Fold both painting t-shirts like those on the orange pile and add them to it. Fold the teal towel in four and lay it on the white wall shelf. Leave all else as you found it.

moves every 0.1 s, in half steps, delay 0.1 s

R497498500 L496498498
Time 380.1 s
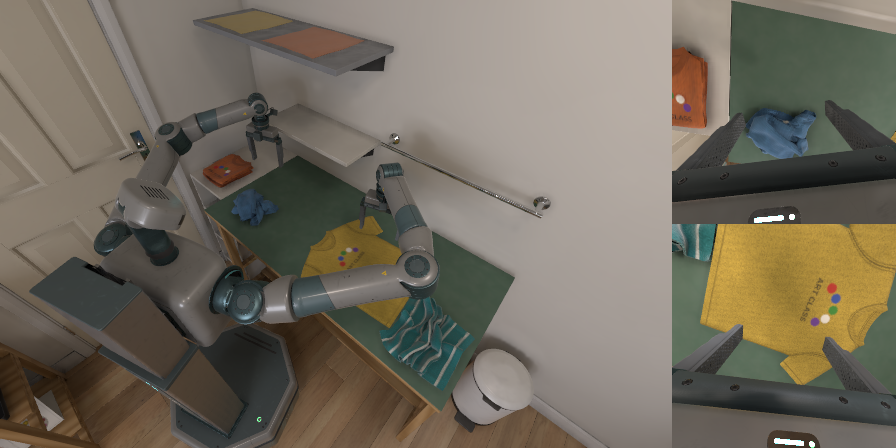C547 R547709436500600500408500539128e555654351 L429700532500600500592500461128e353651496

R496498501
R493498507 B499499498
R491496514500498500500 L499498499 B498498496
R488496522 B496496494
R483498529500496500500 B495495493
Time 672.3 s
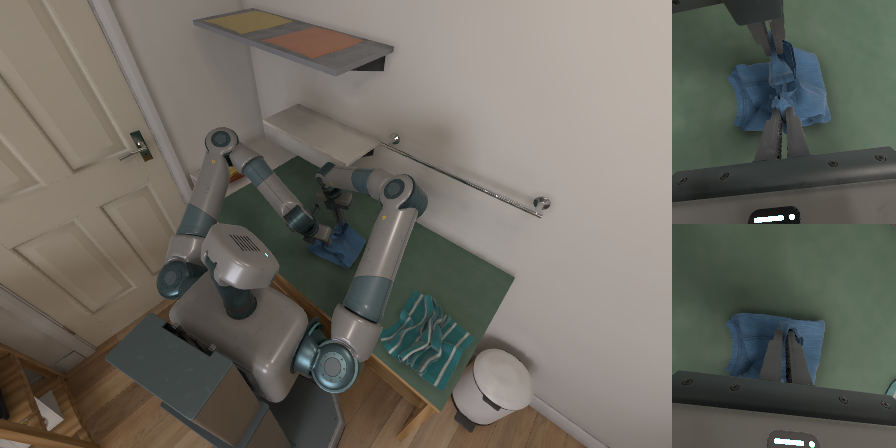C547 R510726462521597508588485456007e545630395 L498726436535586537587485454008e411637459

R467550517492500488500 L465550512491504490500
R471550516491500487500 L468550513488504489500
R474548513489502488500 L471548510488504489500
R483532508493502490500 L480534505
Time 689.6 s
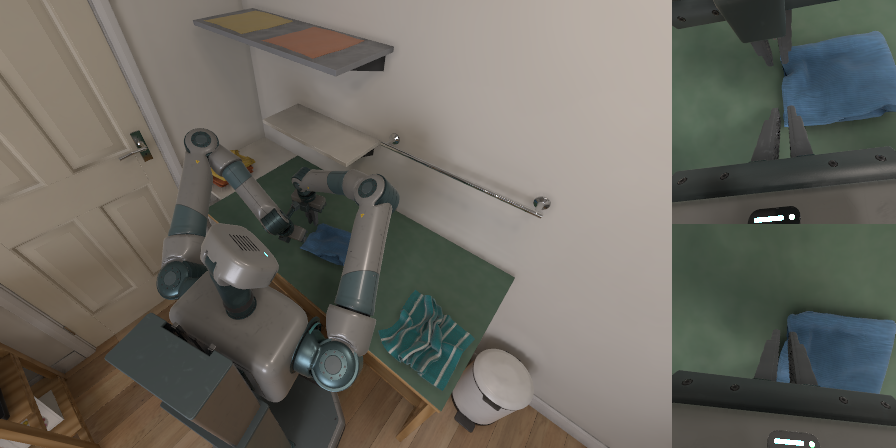C547 R483733469508598515590500457019e535635401 L472733447523585547590500457020e396636459

R580478463497484508500 L508486488496502496500
R587476459497482508507 L509486486494502497506
R587476459497482508500 L505488490
R580478463495484507500e583498455 L502492493
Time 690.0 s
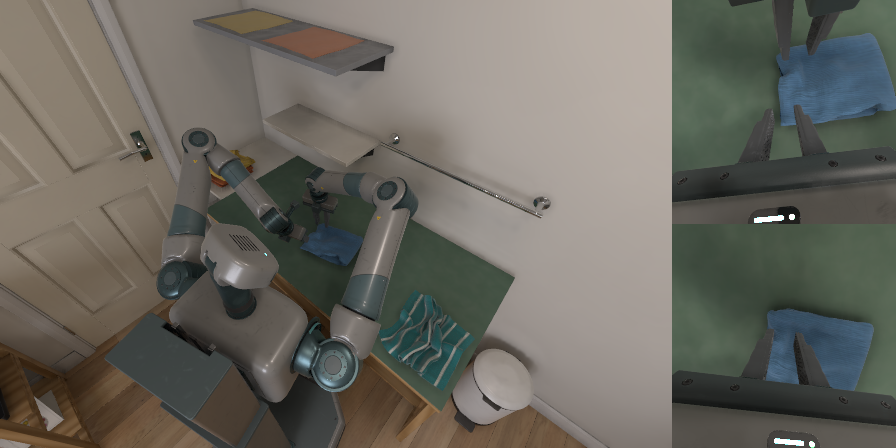C547 R496730463502599514594503465032e552634394 L474731446525586545590497456032e394635458

R557484473e555500469
R529490484499494501500
hold
hold
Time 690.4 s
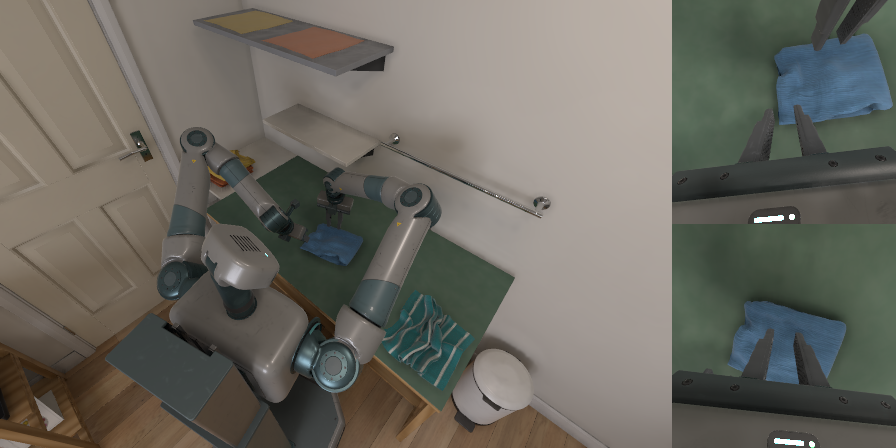C547 R505727459499599513596505471032e559633389 L474730445525586544590496456032e394635458

hold
R532494479499490501513 L510496493497500503519
R563488459496480501500 L520494490494500505517
R591484445494472503500 L530492489491500508500
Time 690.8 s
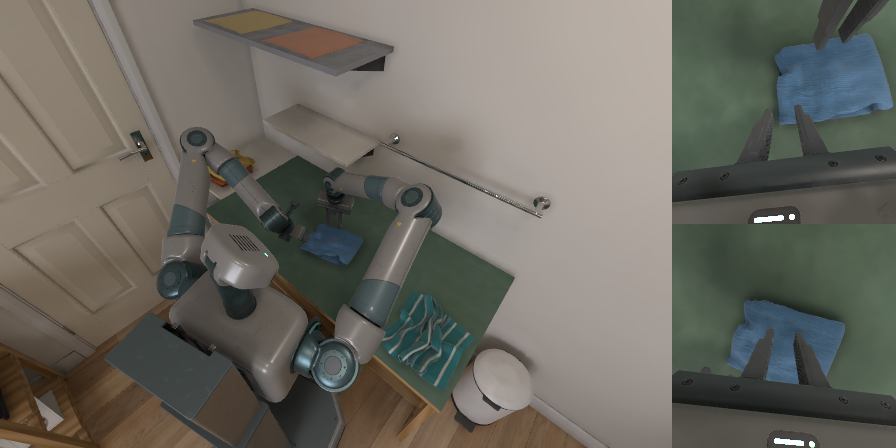C547 R507727458498599512597505475045e564633387 L474730445525587543590497456050e396634458

R597482440493470504500 L532492487491498508500
R597482440493470504500 L530492489491498508500
R594482440494470503500e576514434 L527492489491498508496e536484492
R594482440494470503500e569512433 L527490489491500508500
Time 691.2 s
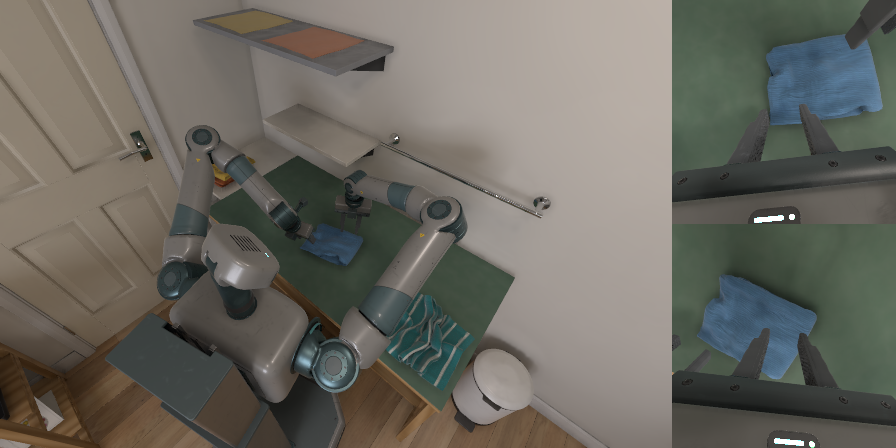C547 R524724448494600508599506492045e579636375 L480729443520590539590499457045e402632457

R592482438493470501500 L530490489491500508500
R586482434494468500500 L537492491488500508500
R576484429497466497500 L546496494487500509504
R570484426499464496500 L551498494487500509500
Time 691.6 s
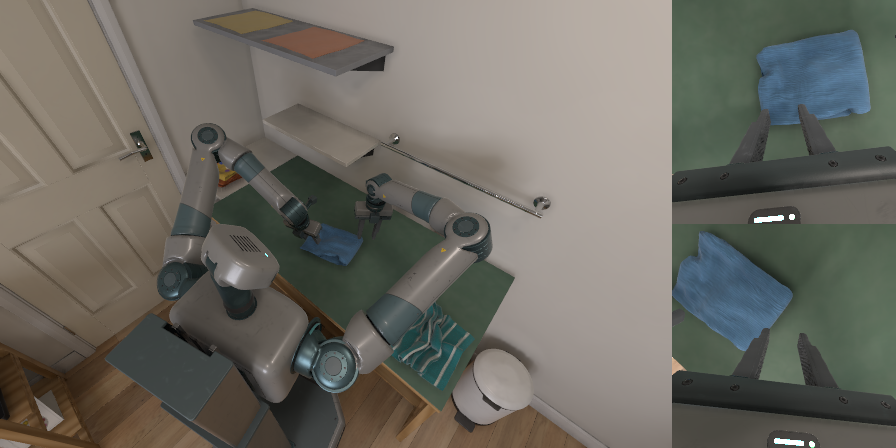C547 R540721437493600504599507510045e590637362 L485728442515593533590501457047e408630456

R566484424500464497500 L554498494487500509500
R568484423500464497500e545508422 L553498496487500509500
R568484423500464497500 L554498497484500509505
R566484424500464494500 L554498497484500509500
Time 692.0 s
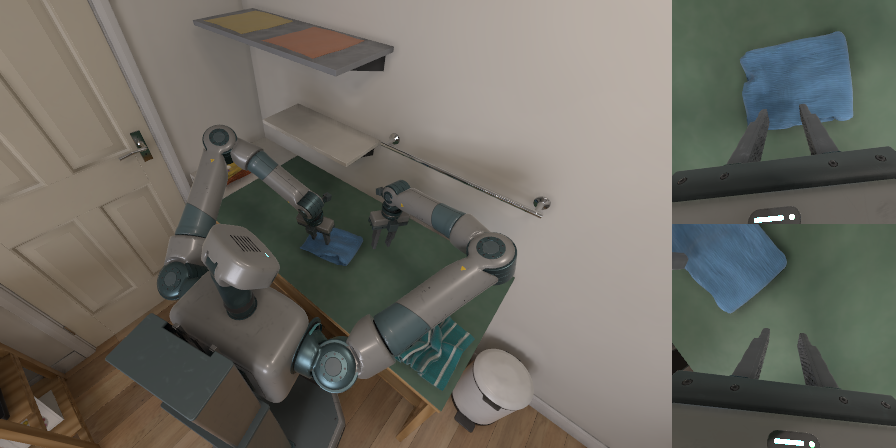C547 R552719424493600503595505532045e599639347 L495728441509596525590503457054e417632456

R566484424500466494500 L553500496487498509500
R563486421500468494500 L554504497488498508500e560518495
R561486418499470496500 L554506497488500508500
R557488414497470494500 L554508497488500508500
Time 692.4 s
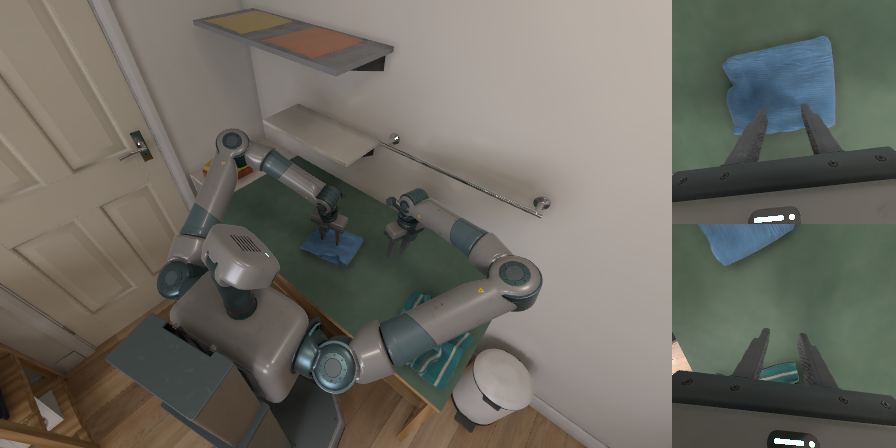C547 R564716411496600503586502551045e605642331 L505728441503599517590504457054e427635455

R557488414496470496500 L554508497488500508500
R557486414497472494500e520522415 L555508499488500508500
R557486414496472496500e517522412 L554510500488500508500
R555486412497472494500e514526412 L554510500490500507500
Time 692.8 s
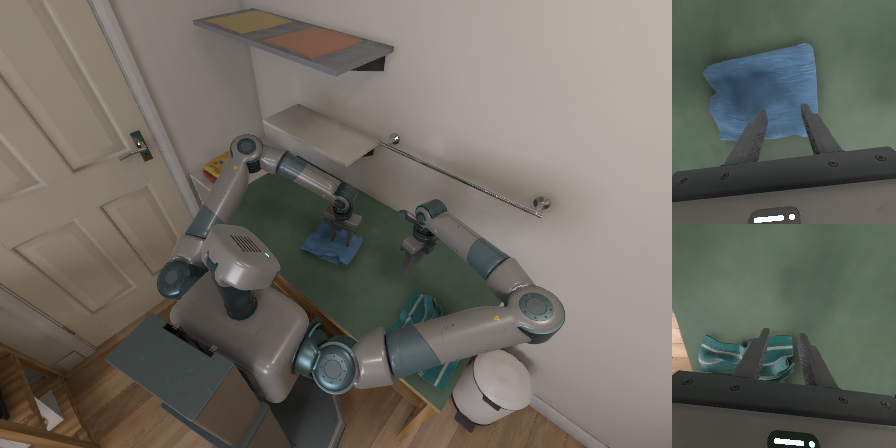C547 R574715396498600502576500565045e609646315 L514730441498600509590506457054e438640454

R552488418497472497500e511532417 L550508498490500507500
R535492444497480497500 L536504498
R517494471 L517502498497500503500
hold
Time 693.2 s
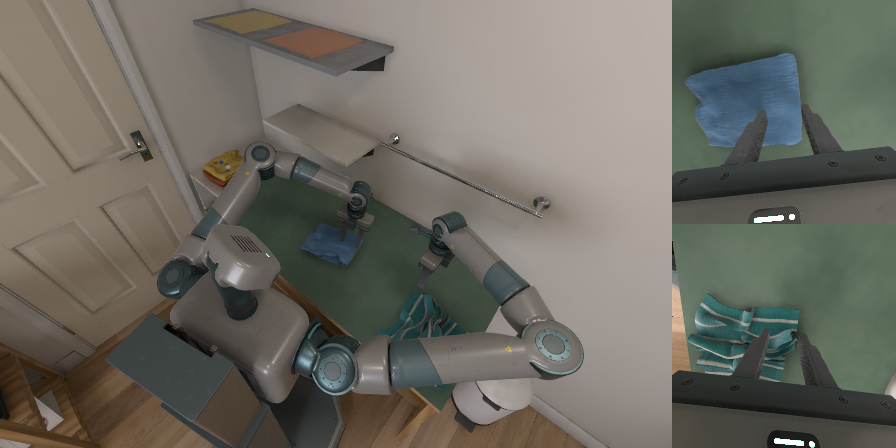C547 R582713384499600501566500575045e611650304 L523732440494600503590507456054e445644452

hold
hold
hold
hold
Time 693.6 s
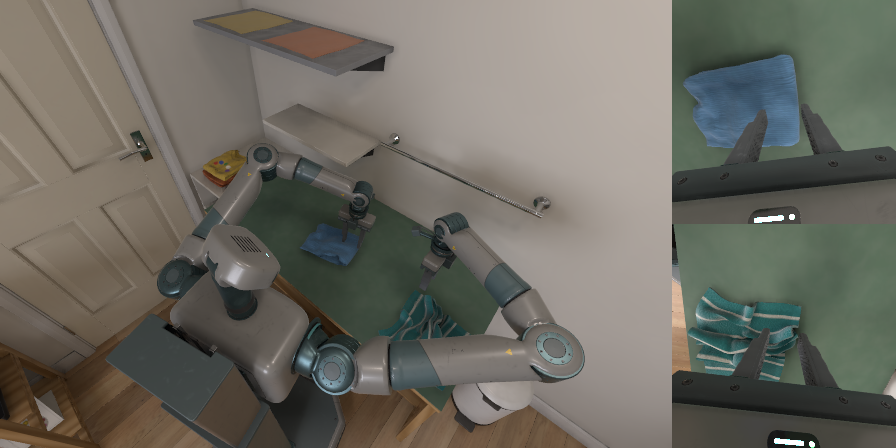C547 R583713384500600500565500576045e611650304 L523732441493600503590507456054e445644452

L497498500
R494498500 L496496501
hold
L496498501
